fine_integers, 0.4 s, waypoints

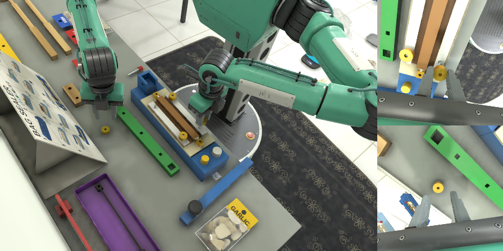R 645 -10 86, 0 0 -100, -71 70 0, 36. L 457 207 121, -1 0 -100, -100 -1 1, 23. Base. Camera 966 497 854, -50 -33 -80, -68 72 13
64519,-963,8568,12178,-28950,54,3637,45694,20747,12116,22260,-22082,-179,2302,0,0,0

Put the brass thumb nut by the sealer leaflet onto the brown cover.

65181,-1154,5088,15618,-27336,131,3637,45653,20450,11664,22243,-22054,-104,0,4,-2,-5
